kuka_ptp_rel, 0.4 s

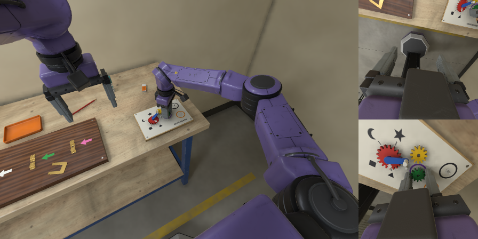R joints 88 37 80 69 64 95 142, 613 -242 33, 0 0 -100, 68 -74 0, 33. L joints 156 -4 36 81 16 -92 64, 478 14 312, 0 0 -100, 0 -100 0, 94. Torso joints 750. Camera 118 -37 612, 57 -31 -76, -48 -88 0

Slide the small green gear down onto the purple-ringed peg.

R: PTP_REL {A1 -0.59, A2 -0.20, A3 -0.01, A4 -0.45, A5 0.04, A6 -0.63, A7 0.07}
R: GRIP(0.3)
L: PTP_REL {A1 -0.05, A2 -0.03, A3 0.00, A4 -0.06, A5 0.01, A6 -0.03, A7 0.01}
